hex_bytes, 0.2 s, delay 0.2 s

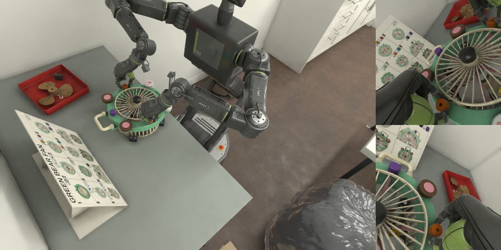R -195 828 835, 0 100 2, -97 1 -26, 12, tips 15 28 124, 15 65 126, 7 45 62, -10 43 56, -22 42 51. L -62 826 648, 0 100 1, 99 0 14, 12, tips 16 -28 124, 16 -65 126, 6 -45 63, -10 -43 56, -22 -42 51. Base. Camera 962, 9 79 60, 99 -12 0

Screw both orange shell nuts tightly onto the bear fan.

7EA7FF8127FF7F7386EC77FE8498007FE7D77F48017E689A8027D78818087D987480D7F87F78017EF38BFFF7F17A77FF80085480080081688F80481E87D809826874800800800
